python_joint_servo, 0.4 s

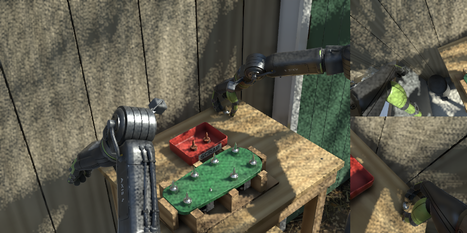R joints 98 58 -113 73 -101 44 -147, 605 -444 15, -1 0 -100, 98 -17 -1, 37, tips 15 20 124, 24 72 125, 6 73 125, -10 40 66, -21 40 59. L joints 91 39 -54 93 63 -102 42, 550 203 258, 0 0 -100, -100 0 0, 96, tips 15 12 123, 21 -106 124, 4 -106 125, -13 -107 122, -28 -104 102. Torso joints 348. Base. Camera 32 691 918, 46 -67 -59, -85 -53 -6
right.servo_j([1.717, 1.016, -1.968, 1.272, -1.758, 0.771, -2.569])
right.gripper.move(0.037)
right.move_thumb(0.015, 0.020, 0.124)
right.move_index(0.024, 0.072, 0.125)
right.move_middle(0.006, 0.073, 0.125)
right.move_ring(-0.010, 0.040, 0.066)
right.move_little(-0.021, 0.040, 0.059)
left.servo_j([1.591, 0.674, -0.944, 1.615, 1.093, -1.772, 0.740])
left.gripper.move(0.096)
left.move_thumb(0.015, 0.012, 0.123)
left.move_index(0.021, -0.106, 0.124)
left.move_middle(0.004, -0.106, 0.125)
left.move_ring(-0.013, -0.107, 0.122)
left.move_little(-0.028, -0.104, 0.102)
torso.move(0.348)
base.move(0.000, 0.000, 0.000)

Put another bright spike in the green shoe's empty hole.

right.servo_j([1.721, 1.021, -1.971, 1.287, -1.769, 0.775, -2.555])
right.gripper.move(0.015)
right.move_thumb(0.015, 0.032, 0.124)
right.move_index(0.024, 0.060, 0.125)
right.move_middle(0.006, 0.060, 0.125)
right.move_ring(-0.010, 0.040, 0.065)
right.move_little(-0.021, 0.040, 0.060)
